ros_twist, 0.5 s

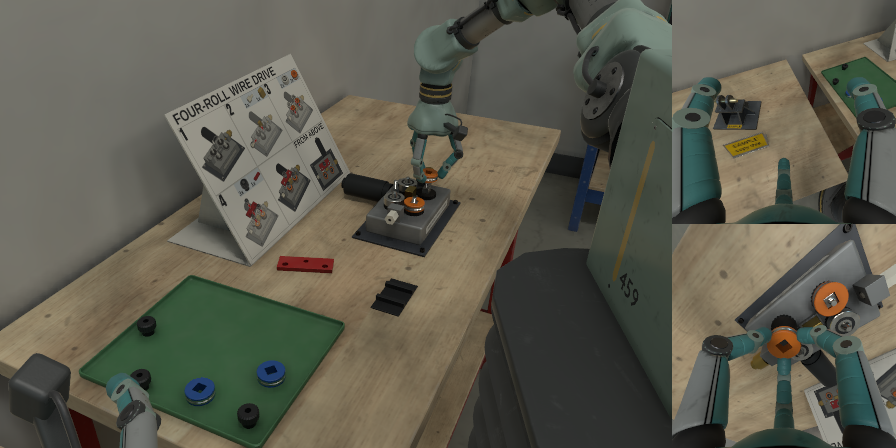R 185 -738 100, 0 0 -100, 100 -5 0, 34, tips 0 -25 146, 21 12 146, -22 13 146. L 503 145 305, 69 -54 -47, -42 -84 35, 142, tips 0 82 147, 71 -41 147, -71 -41 147. Base. Camera 319 345 624, 4 -86 -51, -100 -5 0

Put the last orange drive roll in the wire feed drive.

right_twist: {linear: {x: 0.001, y: -0.001, z: -0.019}, angular: {x: 0.00, y: -0.01, z: 0.00}}
right_gripper: {position: 0.019}
right_thumb: {thumb_x: 0.000, thumb_y: 0.000, thumb_z: 0.000}
right_index: {index_x: 0.000, index_y: 0.000, index_z: 0.000}
right_middle: {middle_x: 0.000, middle_y: 0.000, middle_z: 0.000}
left_twist: {linear: {x: 0.000, y: 0.000, z: 0.000}, angular: {x: 0.00, y: 0.00, z: 0.00}}
left_gripper: {position: 0.142}
left_thumb: {thumb_x: 0.000, thumb_y: 0.000, thumb_z: 0.000}
left_index: {index_x: 0.000, index_y: 0.000, index_z: 0.000}
left_middle: {middle_x: 0.000, middle_y: 0.000, middle_z: 0.000}
cmd_vel: {linear: {x: 0.000, y: 0.000}, angular: {z: 0.000}}
